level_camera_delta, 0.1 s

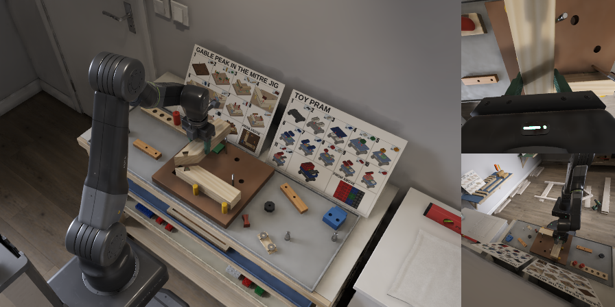R -108 1097 988, 0 100 0, 80 0 -60, 58. Base. Camera 1226, 0 75 66, 100 0 0

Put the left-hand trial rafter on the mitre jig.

R500507501501500500490 B500500500
